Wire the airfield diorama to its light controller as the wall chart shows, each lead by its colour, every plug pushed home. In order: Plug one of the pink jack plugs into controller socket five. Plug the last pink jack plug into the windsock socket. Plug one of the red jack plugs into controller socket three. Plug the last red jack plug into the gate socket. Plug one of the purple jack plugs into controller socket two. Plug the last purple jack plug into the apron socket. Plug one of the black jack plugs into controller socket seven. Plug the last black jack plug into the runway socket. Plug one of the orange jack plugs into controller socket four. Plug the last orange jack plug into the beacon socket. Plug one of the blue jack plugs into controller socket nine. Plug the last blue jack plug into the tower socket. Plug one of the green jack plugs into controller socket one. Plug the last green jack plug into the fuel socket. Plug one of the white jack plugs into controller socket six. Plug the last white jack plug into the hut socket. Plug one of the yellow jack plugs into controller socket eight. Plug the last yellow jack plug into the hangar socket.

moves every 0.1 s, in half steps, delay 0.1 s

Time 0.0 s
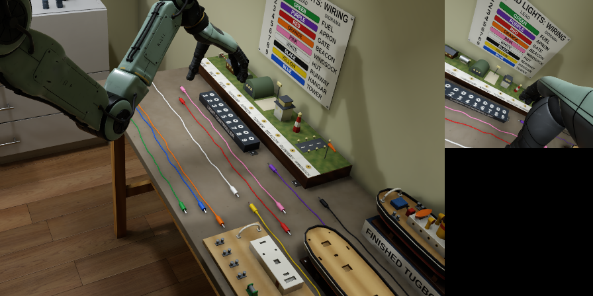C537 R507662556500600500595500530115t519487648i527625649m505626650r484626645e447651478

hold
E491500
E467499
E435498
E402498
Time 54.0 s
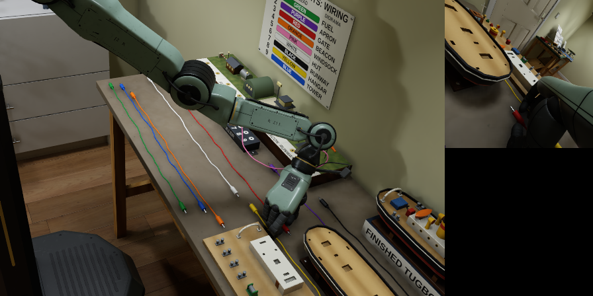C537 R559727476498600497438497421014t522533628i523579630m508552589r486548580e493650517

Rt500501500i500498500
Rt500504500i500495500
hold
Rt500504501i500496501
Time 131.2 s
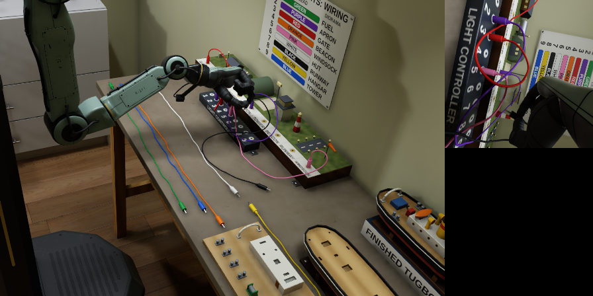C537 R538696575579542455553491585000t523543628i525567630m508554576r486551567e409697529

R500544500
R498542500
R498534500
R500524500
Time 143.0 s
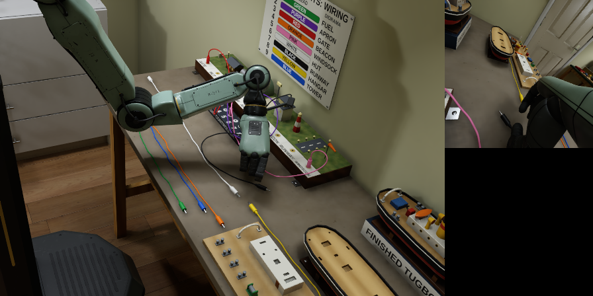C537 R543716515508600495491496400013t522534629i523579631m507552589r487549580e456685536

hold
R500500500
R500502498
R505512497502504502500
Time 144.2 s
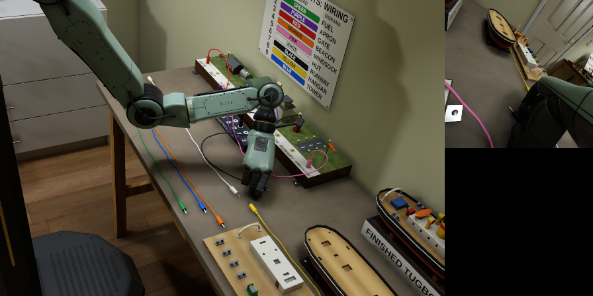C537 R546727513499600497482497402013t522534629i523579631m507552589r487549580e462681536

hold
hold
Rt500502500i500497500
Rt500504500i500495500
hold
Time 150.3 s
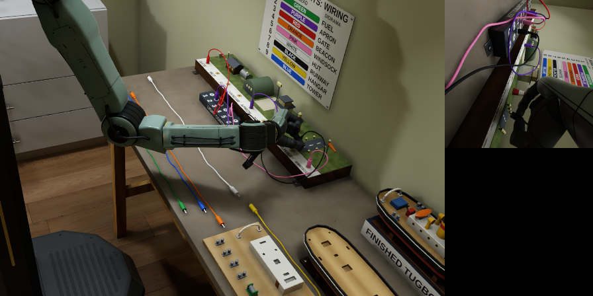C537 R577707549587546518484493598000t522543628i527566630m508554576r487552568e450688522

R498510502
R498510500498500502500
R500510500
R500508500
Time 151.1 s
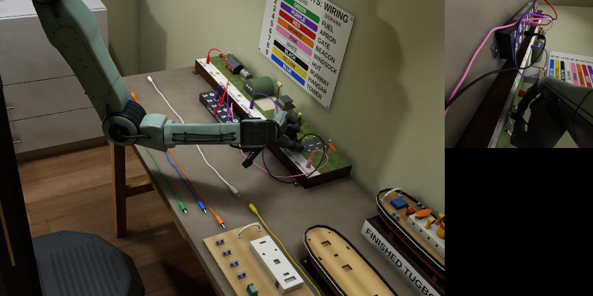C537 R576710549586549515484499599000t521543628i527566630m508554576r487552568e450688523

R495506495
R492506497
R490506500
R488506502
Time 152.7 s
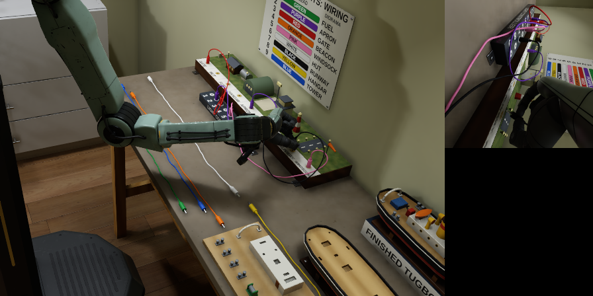C537 R572706548586549515484499599000t523543628i527566630m508554576r487552568e447689523

hold
hold
Rt506516492i502484489
R504502501502500498500
R508504501505500495500
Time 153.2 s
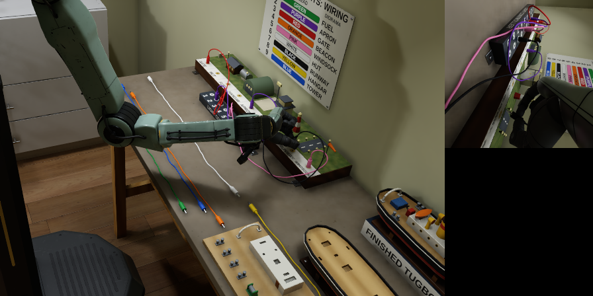C537 R572706548586549515484499599000t523543628i526566630m508554576r487552568e447689523

R510504502505500495500i503485490
R510504502505500495500
R510504504505500495500
R510504504505500495500
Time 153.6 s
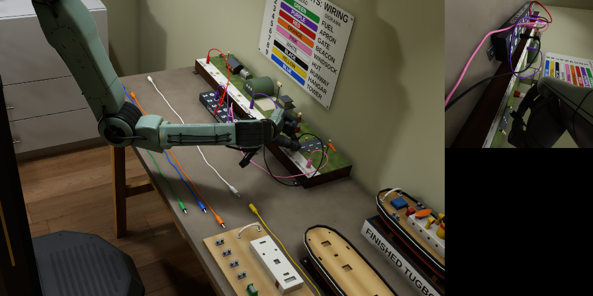C537 R575707548588545516484496599000t525543628i526566630m508554576r487552568e448689523

R510504502505500495500
R510504502505500495500
R506506501505500497500
R502508500
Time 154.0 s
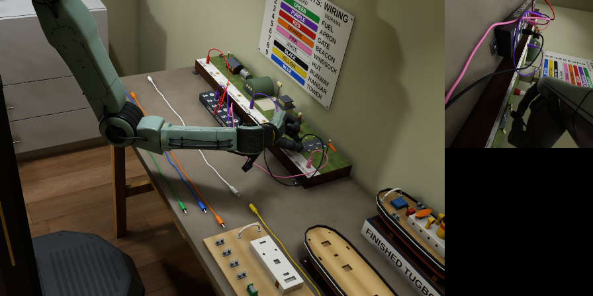C537 R577707549589541518483492598000t525543628i526566630m508554576r487552568e449688522

R500510500
R498510500
R498508500
R496510501
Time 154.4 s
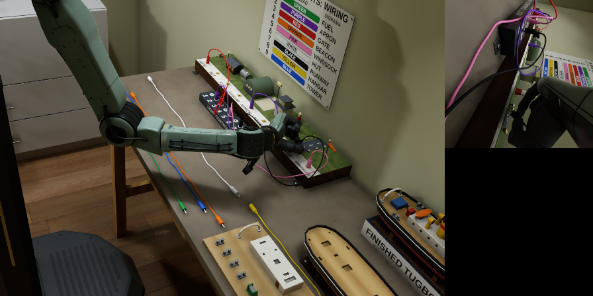C537 R577709549590540519484491598000t525543628i526566630m508554576r487552568e449688522

R494510499
R492512497
R492512497
R490512496498500502500
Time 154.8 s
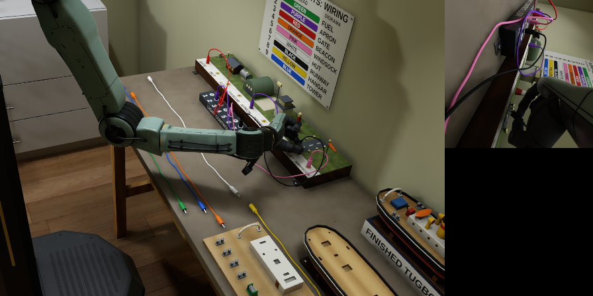C537 R577709548590540519484491598000t525543628i526566630m508554576r487552568e448688522

R488512498
R486512502499500504500
R483512503
R484512501t503515493i503484489
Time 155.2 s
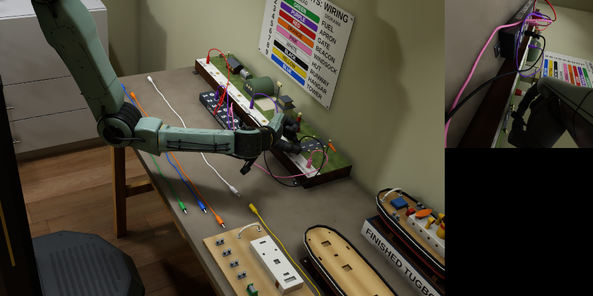C537 R576709548589541518484492598000t525543628i526566631m508554576r487552568e447689522

R484514499497498504500
R486514498
R490512498499500504500
hold
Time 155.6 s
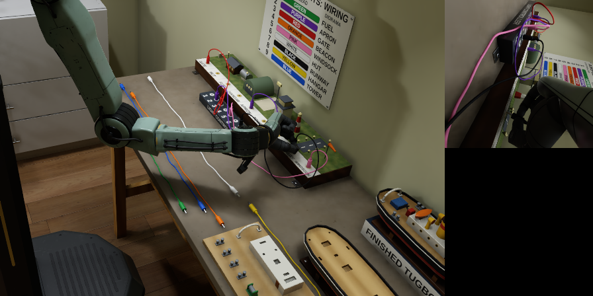C537 R573709548589542518484492598000t525543628i524567631m508554576r487552568e445690522

hold
hold
R494510499
R492508501
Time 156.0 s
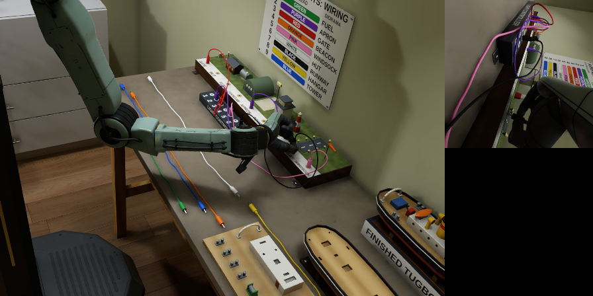C537 R573709548589543518484491598000t525543628i524567631m508554576r487552568e445690523

R490508498
R490510496
R492512497
R494512497
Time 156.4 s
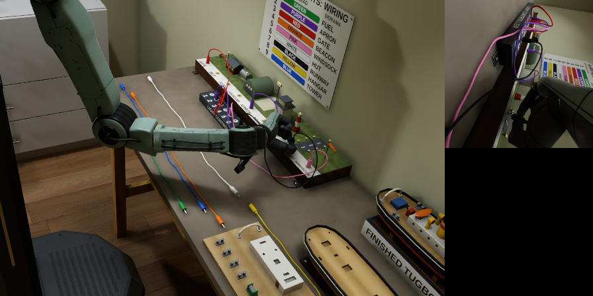C537 R572709548589543518484492598000t525543628i524567631m508554576r487552568e444690523

R496514497
R498514502
R500514500
R502516498
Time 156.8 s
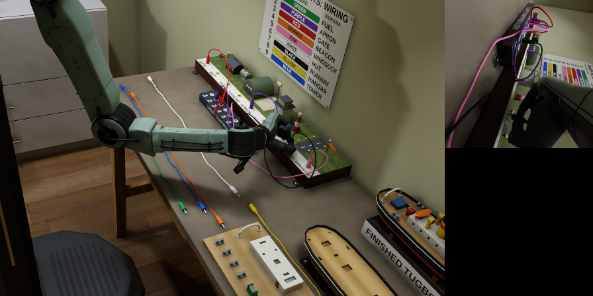C537 R571709548589543518484491598000t524543628i524567631m508554576r487552568e444690523

hold
Rt502514493i504483488
hold
hold
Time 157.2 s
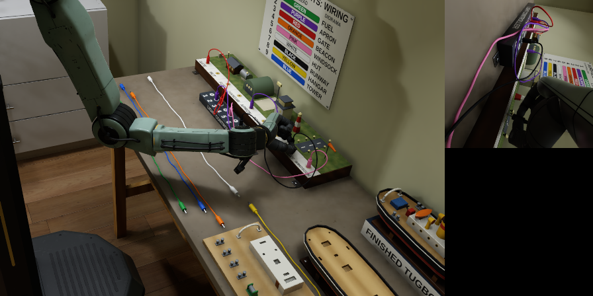C537 R572709548589543518484491598000t524543628i525567631m508554576r487552568e444690523

hold
hold
hold
hold
R498504500
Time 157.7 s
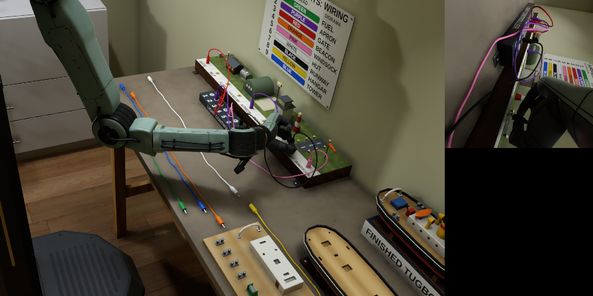C537 R572709548589543518484491598000t523543628i525567631m508554576r487552568e444690523

R498494498
R500484498
R500478500
R500484500
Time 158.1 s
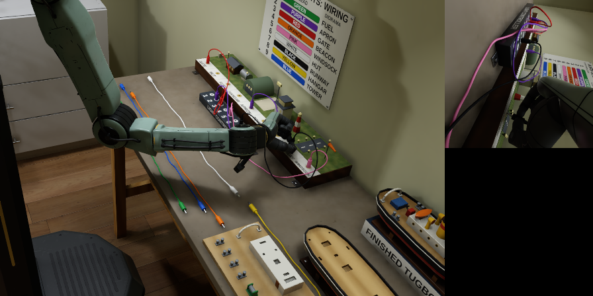C537 R572708548588544518484492598000t524543628i525566630m508554576r487552568e444690523

R500494500
hold
hold
R506500501494500509500
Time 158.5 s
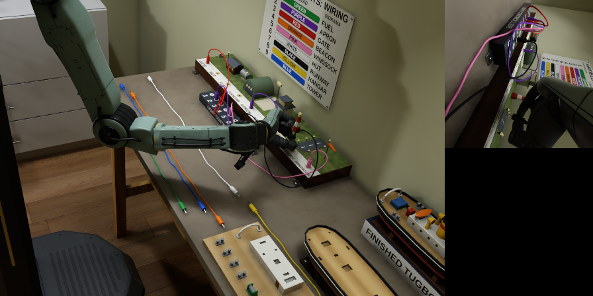C537 R572706548588543518484492598000t524543628i525566630m508554576r487552568e444690522

R510502504491498517500
R515502505488498522500
R517504505486498526500
R517502505485500528500
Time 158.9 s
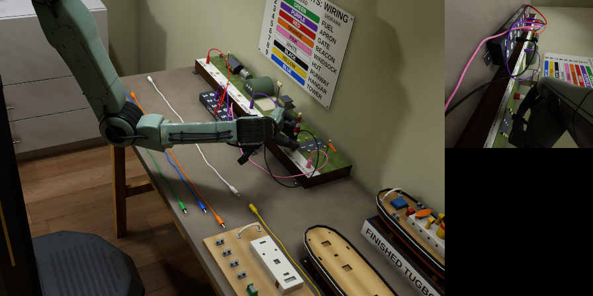C537 R574707548581556515483497599000t524543628i525566630m508554576r487552568e453686522

R514502502486500526500
R508504503491500515500
R504508501
R500510500
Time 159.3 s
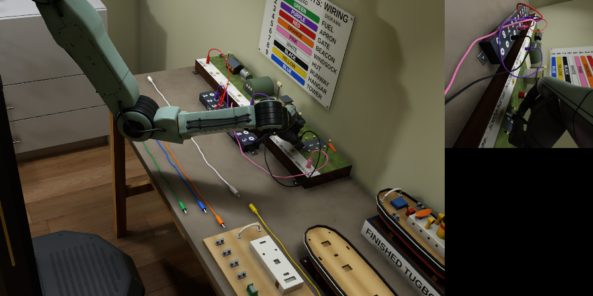C537 R576708549572568510484502599000t524543628i525566630m508554576r487552568e460683523

R500510500
R500510500
R500508500
hold
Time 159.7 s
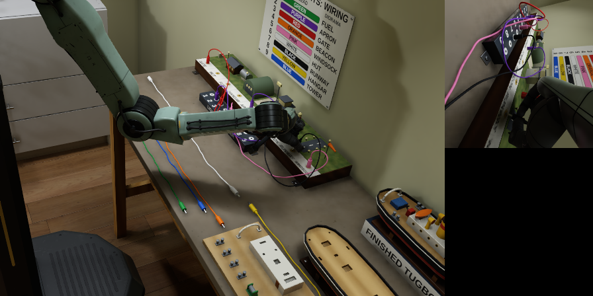C537 R576710549572568510484502599000t524543628i525566630m508554576r487552568e459683523

hold
hold
hold
R500502502
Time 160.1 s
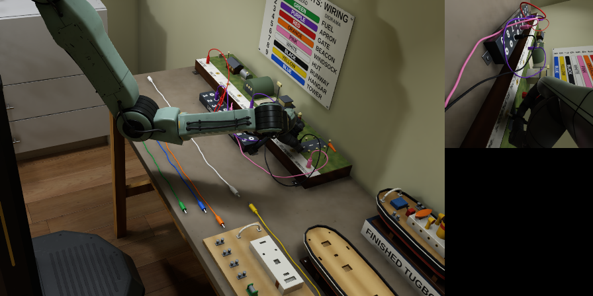C537 R576711549572568510484503599000t524543628i525566630m508554576r487552568e459683523

R500504502t501515493i504483488
R500506502
R500506500
R498508500
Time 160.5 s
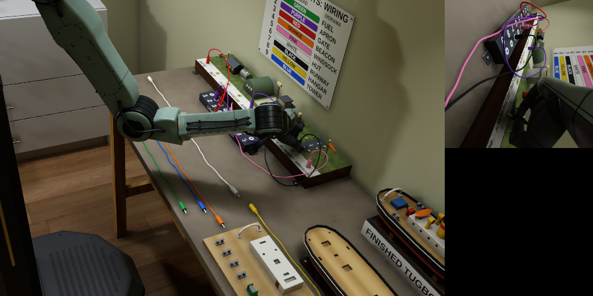C537 R576711549573568510484503599000t523543628i525566630m508554576r487552568e459683523

hold
hold
R496506499
R494504499503500496500
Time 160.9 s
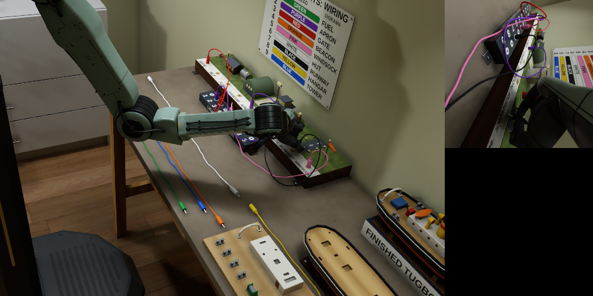C537 R576711549573568510484502599000t523543628i525566630m508554576r487552568e459683523

R492504499503500492500
R490506498502500488500
R488508498503500484500
R488510498503500482500
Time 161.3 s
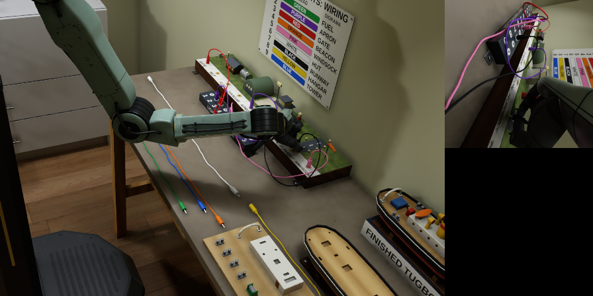C537 R575711549576564511484502599000t522543628i525566630m508554576r487552568e456685523

R488510498503500482500
R488510498503500482500
R490512498503500482500
R490512496503500482500
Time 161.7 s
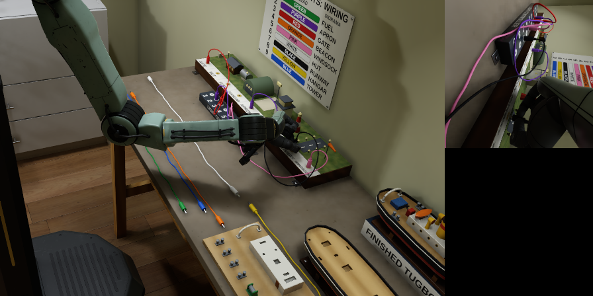C537 R574711548585551513484502599000t522543629i525566630m508554576r487552568e447689523

R492508497502500486500
hold
hold
R498504498499500504500
